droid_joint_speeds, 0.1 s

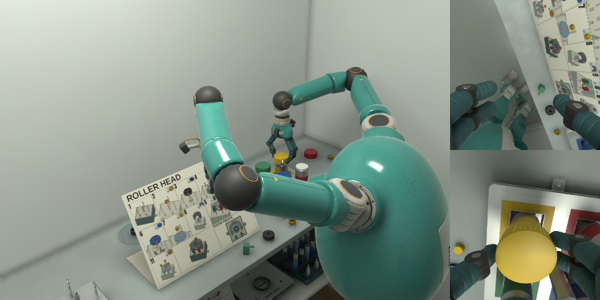R joints 96 87 -83 117 -79 81 60, 403 -301 133, -1 0 -100, -99 17 1, 49, tips 0 -33 145, 12 32 146, -12 33 146. L joints 128 85 -84 109 -58 103 10, 376 265 341, 0 1 -100, 72 -69 0, 56, tips 0 37 145, 12 -36 146, -12 -36 146. Torso joints 472. Base. Camera -179 1151 979, 44 -77 -46, -88 -48 -4

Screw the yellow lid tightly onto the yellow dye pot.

[0.13, -0.01, -0.17, -0.04, 0.06, -0.05, 2.15, 0.73, 0.000, 0.000, 0.000, 0.000, 0.000, 0.000, 0.000, 0.000, 0.000, 0.00, -0.01, 0.00, -0.01, 0.00, 0.00, 0.00, 0.55, 0.000, 0.000, 0.000, 0.000, 0.000, 0.000, 0.000, 0.000, 0.000, 0.000, 0.000, 0.000, 0.00]
